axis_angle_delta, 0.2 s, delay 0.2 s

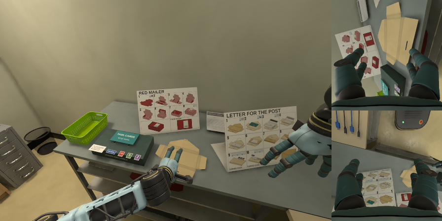R 362 -352 1102, 0 0 -100, 0 100 0, 112, tips 19 -66 131, 19 66 131, -19 66 131, -19 -66 131. L 502 -40 934, 77 -29 -57, -54 20 -82, 96, tips 19 55 131, 19 -56 132, -19 -56 132, -19 56 132. Base. Head -1 32. Camera 142 -3 1426, 84 -1 -53, -1 -100 0

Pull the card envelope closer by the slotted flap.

right position: 0.0 0.0 0.0; rotation: -0.65 -0.72 0.26 0.1
left position: -0.1 0.0 -3.0; rotation: 0.01 0.17 0.99 0.5; gripper: 6.3; thumb: 0.0 -1.8 0.0; index: 0.0 1.7 0.0; middle: 0.0 1.7 0.0; ring: 0.0 -1.7 0.0
